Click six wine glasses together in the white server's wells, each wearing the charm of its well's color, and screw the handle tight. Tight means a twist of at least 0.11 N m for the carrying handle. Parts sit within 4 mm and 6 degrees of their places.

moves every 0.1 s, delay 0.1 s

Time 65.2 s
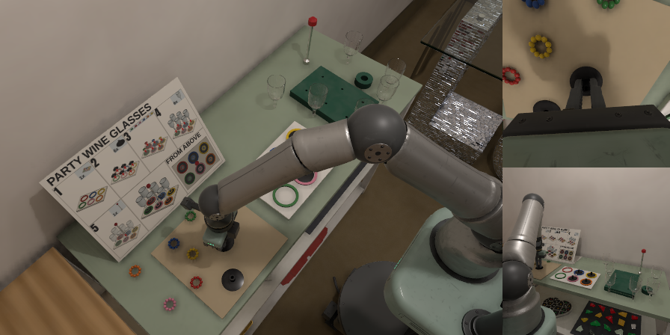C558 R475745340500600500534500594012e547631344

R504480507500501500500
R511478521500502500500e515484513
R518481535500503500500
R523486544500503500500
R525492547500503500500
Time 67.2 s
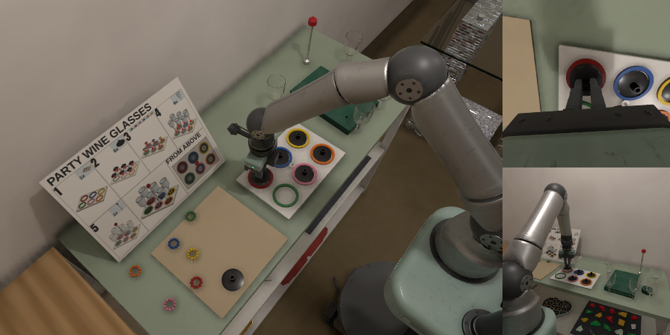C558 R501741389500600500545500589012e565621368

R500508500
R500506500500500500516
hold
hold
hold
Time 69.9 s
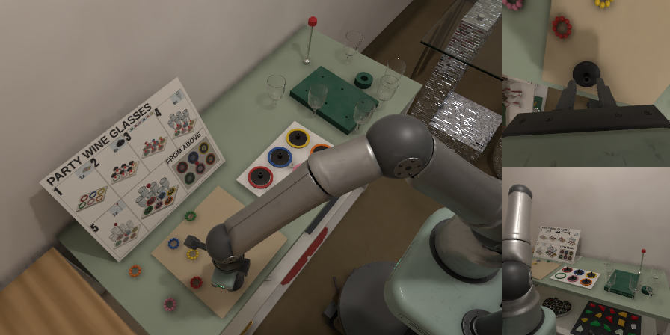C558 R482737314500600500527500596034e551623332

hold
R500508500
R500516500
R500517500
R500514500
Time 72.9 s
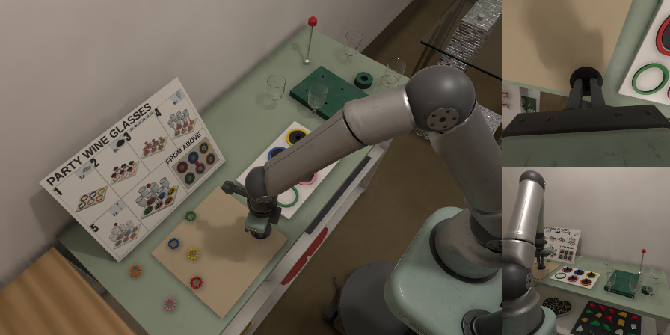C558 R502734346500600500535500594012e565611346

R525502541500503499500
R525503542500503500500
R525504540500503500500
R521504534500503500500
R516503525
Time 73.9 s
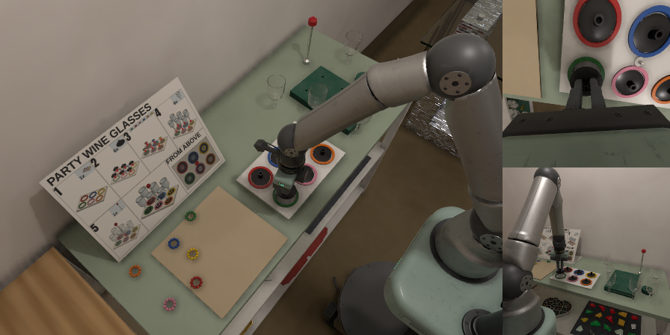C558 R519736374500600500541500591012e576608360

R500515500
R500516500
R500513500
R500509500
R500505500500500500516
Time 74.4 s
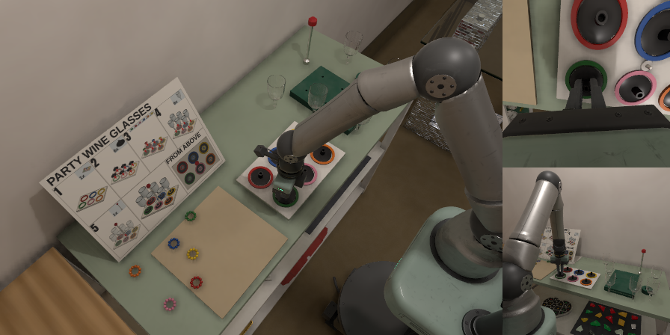C558 R519743374500600500541500591012e572612361

R500502500
hold
hold
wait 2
R497486500
R491473498500499500517
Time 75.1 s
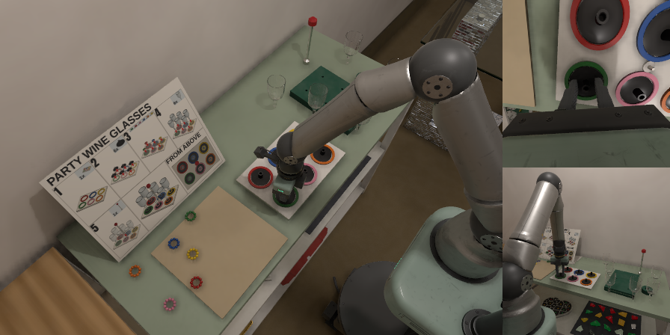C558 R519744374500600500541500591028e571612362

R475476494500497500500
R457487490500495500500
R448495488500493500500
R447498488500492500500
R447501488500493500500
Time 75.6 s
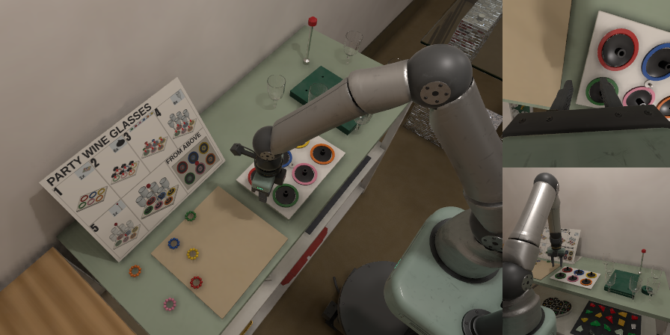C558 R502734370500600500534500594045e568614359

R447504487500493500500
R447505487500492500500
R447505488500492501500
R447506488500493501500
R449507489501494501500
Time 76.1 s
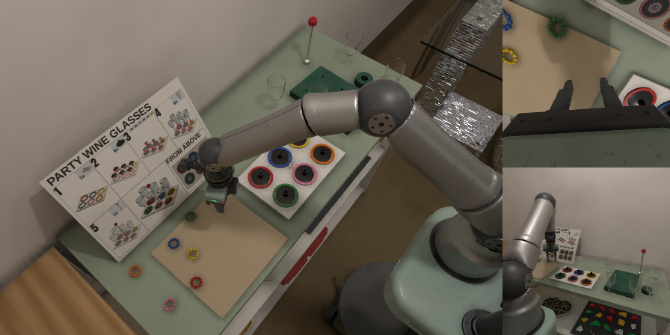C558 R472736363501600500520500598045e550632357

R456507490501495501500
R466506493500496501500
R481503497
R494501499
hold
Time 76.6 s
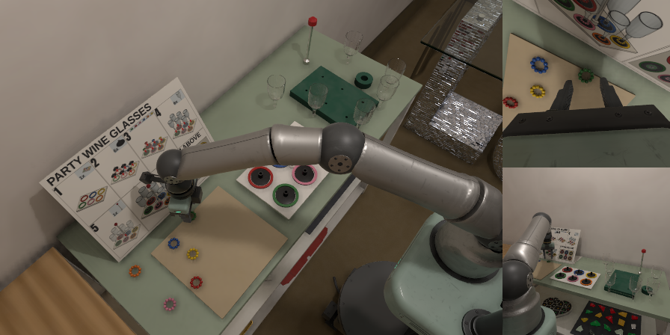C558 R451739358500600500512500599045e537653351

hold
R500508500
R500516500
R500518500
R500513501
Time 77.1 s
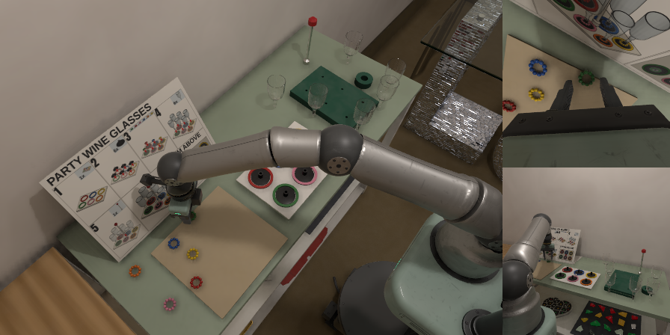C558 R451742358500600500512500599045e537654351

R500509500
R500507500
hold
hold
R500499500500500500475
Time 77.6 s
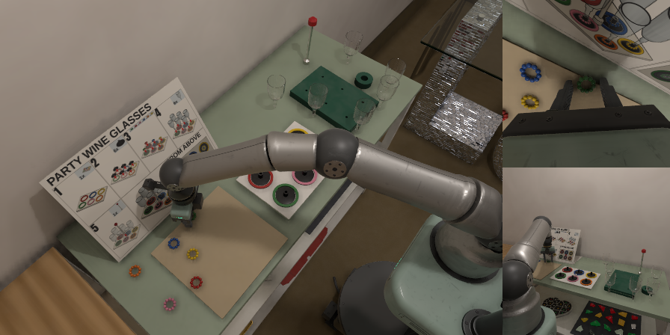C558 R451747358500600500512500599045e536657351

hold
hold
hold
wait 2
R501491500
R504482501500501500500
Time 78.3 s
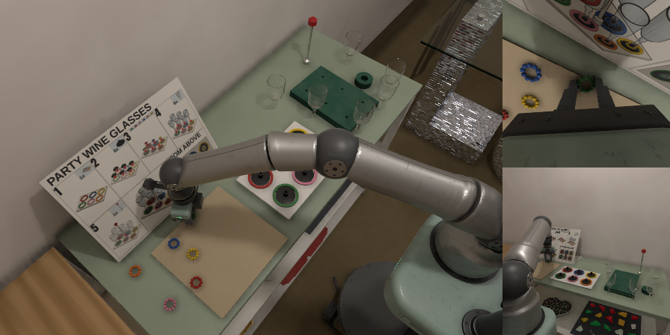C558 R451747358500600500512500599030e536657351

R517477504500503500500
R531477507500504499500
R541480510500505500500e528453514
R545487510500506500500
R547492510500506499500
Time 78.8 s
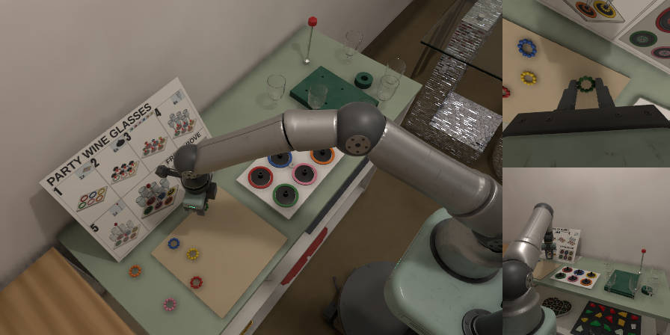C558 R463736361499600500518500598030e545638355

R547495510500507499500
R547497511499507499500
R547498511499506499500
R547499511500506500500
R548500511500507500500
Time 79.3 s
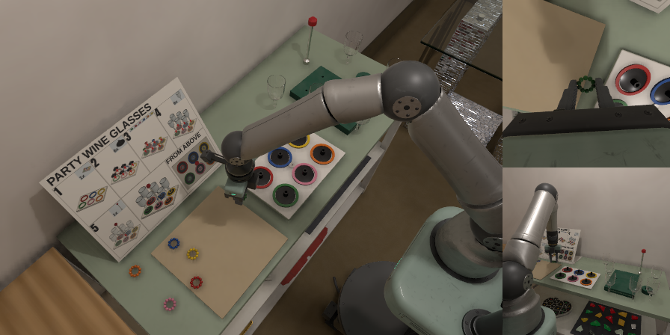C558 R490733367500600500530500595030e561619359

R548501511500506499500
R545503510500505499500
R538504508500504500500
R529503507500503500500
R515502504
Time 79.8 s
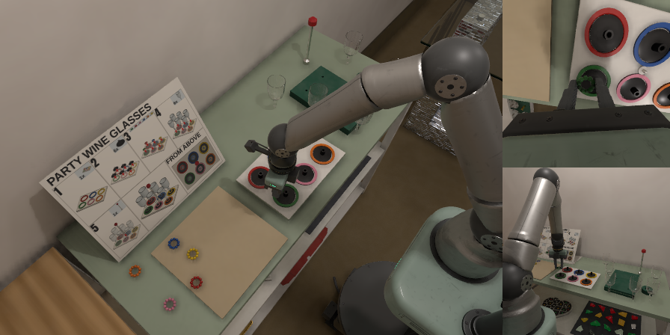C558 R515734373499600500540500592030e575609359

R505501501
hold
hold
R499506500
R500512499
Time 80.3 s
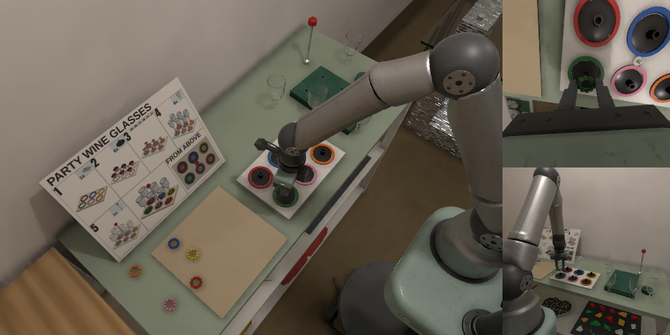C558 R519735374500600500541500591030e577608359

R500513499
R500511500
R500511500
R500511500
R501509500
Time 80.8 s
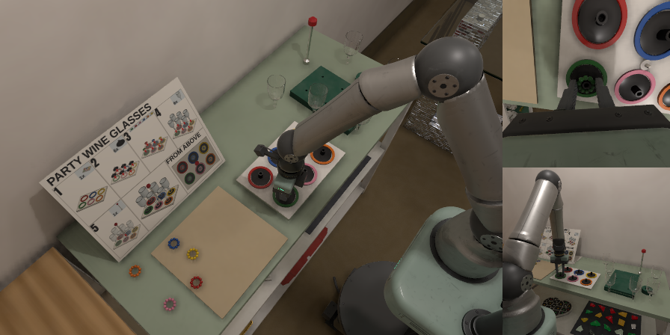C558 R519742374500600500541500591030e573611361

R500506500500500500512
hold
R500500500
hold
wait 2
R499486499
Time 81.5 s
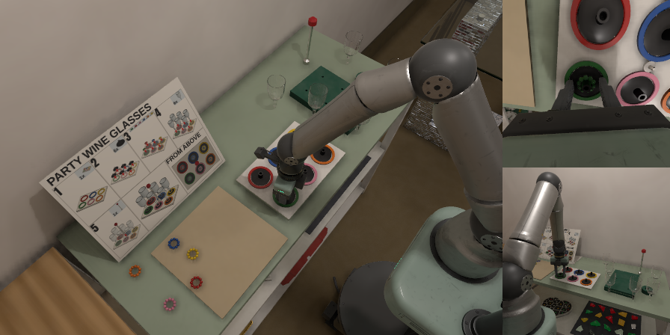C558 R519744374500600500541500591042e571612361

R495474497500500500504
R481475488
R465484478
R458492471
R457497471500501500500
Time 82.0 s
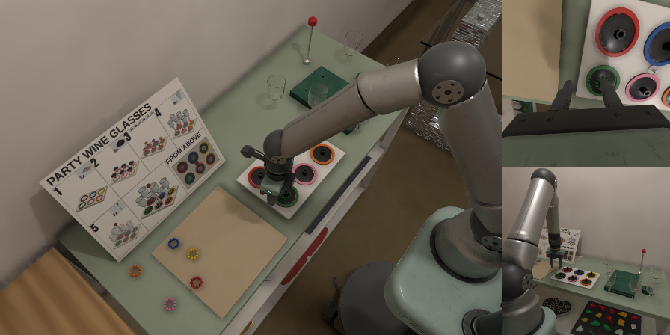C558 R508734367500600500541500591046e572610357

R456500471
R456502471
R457503471
R457504471
R457505471
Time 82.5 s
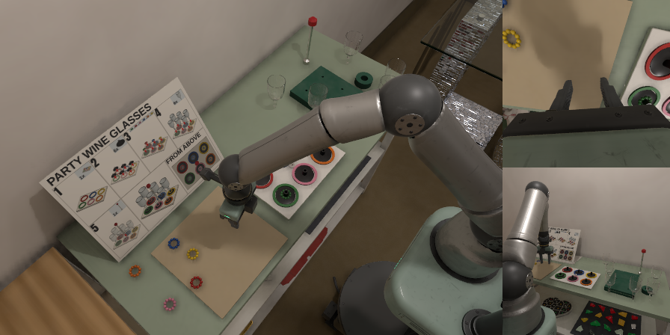C558 R484734350500600500542500591046e558619349

R457506472
R457507472500501500500e473533487
R458507472
R464506476
R473505482
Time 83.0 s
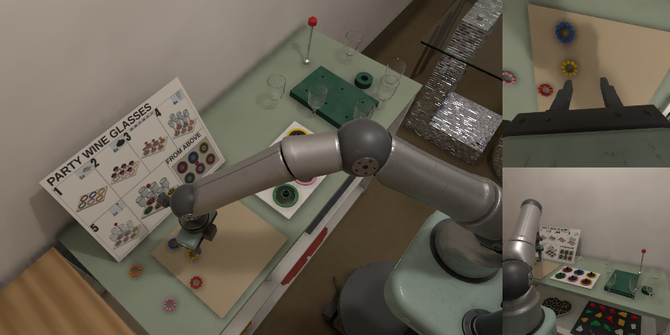C558 R461738334501600500543499590046e542637341

R486503491
R495501497
hold
hold
R500508500
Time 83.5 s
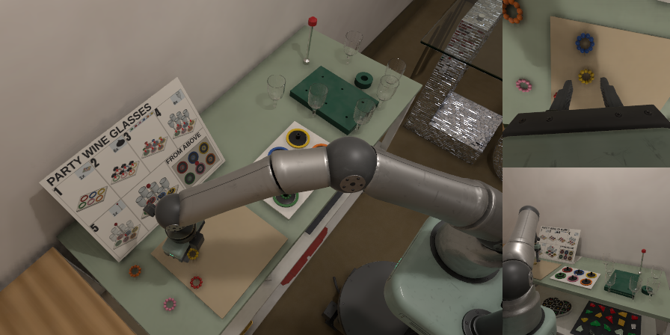C558 R455739331500600500543500591046e538644337

R500516500500501500500
R500518500
R500513500500501501500
R500509500
R500506500
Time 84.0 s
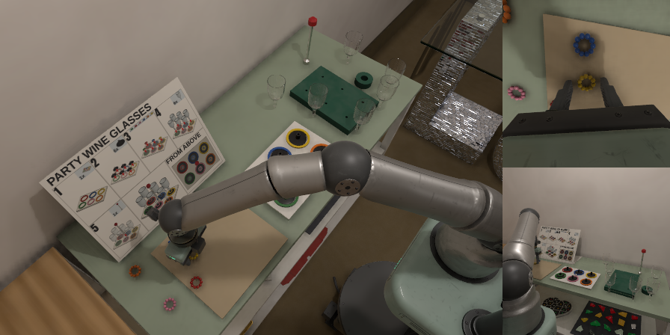C558 R455746331500600500544500590046e536647337

R500503500
hold
hold
R500500500500500500475
hold
hold
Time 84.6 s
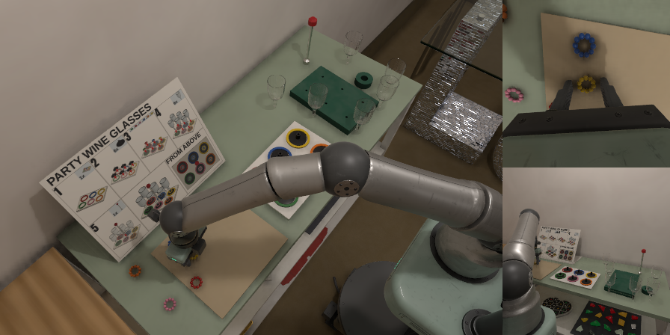C558 R455747331500600500544500590032e536648337

hold
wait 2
R501490502
R504479505500501500500
R513474515500502500500
R522476527500503499500
